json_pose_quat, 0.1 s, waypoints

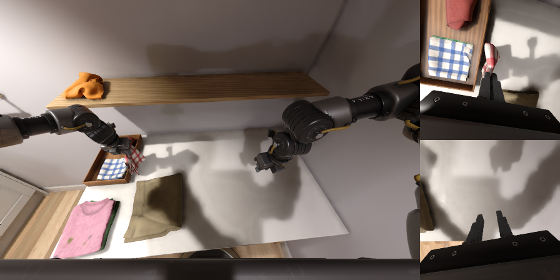R 427 -215 1021, 20 6 -98, 26 -97 -1, 29. L 570 429 935, 23 -2 -97, 8 -100 4, 3. Base. Head 0 48. Camera 130 -1 1524, 67 0 -74, 0 -100 0
{"right": {"position": [0.427, -0.215, 1.021], "rotation": [0.019, -0.986, -0.129, -0.104], "gripper": 0.029}, "left": {"position": [0.570, 0.429, 0.935], "rotation": [0.015, 0.992, 0.043, 0.116], "gripper": 0.003}, "base": [0.000, 0.000, 0.000], "head": [-0.001, 0.837]}

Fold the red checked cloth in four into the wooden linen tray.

{"right": {"position": [0.427, -0.214, 1.021], "rotation": [0.019, -0.986, -0.133, -0.103]}, "left": {"position": [0.567, 0.447, 0.933], "rotation": [0.041, 0.991, 0.046, 0.116]}, "head": [-0.003, 0.838]}
